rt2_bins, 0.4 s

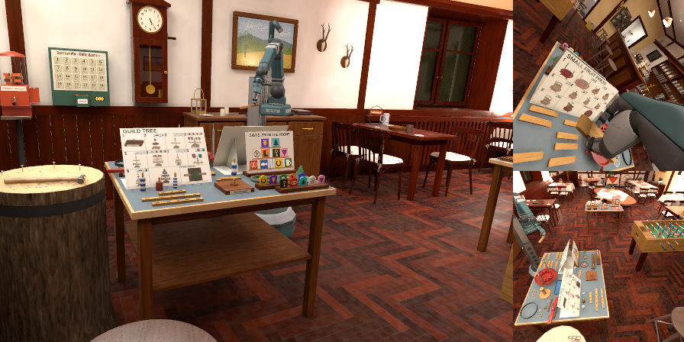R 31 -524 1134, -20 -4 -98, 20 -98 0, 10, tips 15 30 124, 15 66 125, 6 45 63. Base. Camera 720 -2903 1311, -26 93 -25, 96 28 5

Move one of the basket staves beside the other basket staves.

0 127 128 128 128 128 128 255 128 128 128 128 128 128 128 128 128 113 127 144
